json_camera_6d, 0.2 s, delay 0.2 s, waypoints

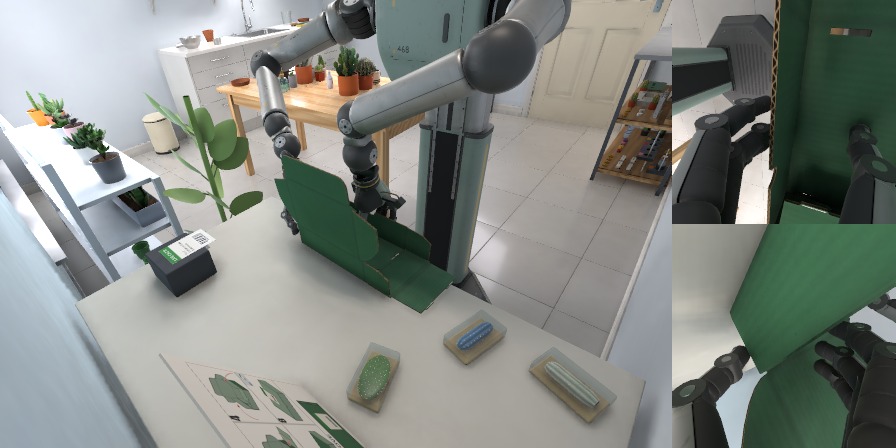R -71 -4 907, 28 90 -32, 86 -39 -34, 64, tips 0 -44 145, 23 49 146, 0 39 146, -23 38 147. L 112 3 927, 26 67 69, -67 64 -38, 62, tips 0 77 144, 23 -19 149, 0 -3 144, -23 -22 147. Base. Camera 1386, -9 -81 -58
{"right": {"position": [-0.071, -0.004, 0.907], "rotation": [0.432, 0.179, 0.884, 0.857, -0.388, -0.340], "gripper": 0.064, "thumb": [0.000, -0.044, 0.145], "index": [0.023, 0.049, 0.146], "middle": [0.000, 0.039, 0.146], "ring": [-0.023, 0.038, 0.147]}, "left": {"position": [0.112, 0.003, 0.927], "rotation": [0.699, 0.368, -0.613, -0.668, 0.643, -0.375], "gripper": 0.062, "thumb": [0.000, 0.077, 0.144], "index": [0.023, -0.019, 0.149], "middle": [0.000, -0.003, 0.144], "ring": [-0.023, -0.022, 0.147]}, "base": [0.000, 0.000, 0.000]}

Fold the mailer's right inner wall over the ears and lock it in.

{"right": {"position": [-0.063, -0.004, 0.921], "rotation": [0.557, 0.067, 0.828, 0.824, -0.172, -0.540], "gripper": 0.058, "thumb": [0.000, -0.044, 0.145], "index": [0.023, 0.048, 0.147], "middle": [0.000, 0.031, 0.147], "ring": [-0.023, 0.031, 0.147]}, "left": {"position": [0.116, 0.010, 0.933], "rotation": [0.694, 0.369, -0.618, -0.654, 0.682, -0.327], "gripper": 0.048, "thumb": [0.000, 0.065, 0.148], "index": [0.023, -0.020, 0.149], "middle": [0.000, 0.001, 0.142], "ring": [-0.023, -0.022, 0.147]}, "base": [0.000, 0.000, 0.000]}
